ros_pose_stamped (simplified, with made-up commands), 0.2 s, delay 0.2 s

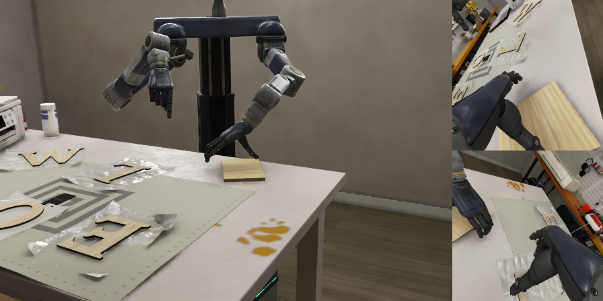R 531 -264 192, 0 0 -100, 100 0 0, 72, tips 15 -12 123, 16 105 124, 6 43 74, -10 40 66, -22 39 60. L 597 -68 31, 0 0 -100, 14 99 0, 96, tips 15 33 110, 21 -126 110, 4 -127 112, -13 -127 108, -29 -121 88. Camera 2027 -352 499, -94 17 -29, 19 98 -2
right_pose: {position: {x: 0.5307, y: -0.2641, z: 0.1921}, orientation: {x: -0.707, y: -0.707, z: 0.000, w: 0.001}}
right_gripper: {position: 0.0717}
right_thumb: {thumb_x: 0.0151, thumb_y: -0.0123, thumb_z: 0.1230}
right_index: {index_x: 0.0157, index_y: 0.1054, index_z: 0.1238}
right_middle: {middle_x: 0.0060, middle_y: 0.0434, middle_z: 0.0741}
right_ring: {ring_x: -0.0102, ring_y: 0.0398, ring_z: 0.0659}
right_little: {little_x: -0.0216, little_y: 0.0389, little_z: 0.0602}
left_pose: {position: {x: 0.5969, y: -0.0683, z: 0.0310}, orientation: {x: 0.072, y: 0.997, z: 0.000, w: 0.000}}
left_gripper: {position: 0.0960}
left_thumb: {thumb_x: 0.0151, thumb_y: 0.0326, thumb_z: 0.1103}
left_index: {index_x: 0.0209, index_y: -0.1255, index_z: 0.1105}
left_middle: {middle_x: 0.0039, middle_y: -0.1267, middle_z: 0.1120}
left_ring: {ring_x: -0.0126, ring_y: -0.1270, ring_z: 0.1079}
left_little: {little_x: -0.0293, little_y: -0.1209, little_z: 0.0884}

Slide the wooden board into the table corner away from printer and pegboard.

right_pose: {position: {x: 0.5307, y: -0.2643, z: 0.1921}, orientation: {x: -0.707, y: -0.707, z: 0.000, w: 0.000}}
right_gripper: {position: 0.0715}
right_thumb: {thumb_x: 0.0149, thumb_y: -0.0120, thumb_z: 0.1231}
right_index: {index_x: 0.0165, index_y: 0.1056, index_z: 0.1242}
right_middle: {middle_x: 0.0059, middle_y: 0.0428, middle_z: 0.0746}
right_ring: {ring_x: -0.0102, ring_y: 0.0399, ring_z: 0.0658}
right_little: {little_x: -0.0214, little_y: 0.0388, little_z: 0.0604}
left_pose: {position: {x: 0.6224, y: -0.0412, z: 0.0210}, orientation: {x: 0.072, y: 0.997, z: 0.001, w: 0.000}}
left_thumb: {thumb_x: 0.0151, thumb_y: 0.0324, thumb_z: 0.1098}
left_index: {index_x: 0.0209, index_y: -0.1257, index_z: 0.1104}
left_middle: {middle_x: 0.0039, middle_y: -0.1268, middle_z: 0.1115}
left_ring: {ring_x: -0.0127, ring_y: -0.1269, ring_z: 0.1076}
left_little: {little_x: -0.0298, little_y: -0.1229, little_z: 0.0869}
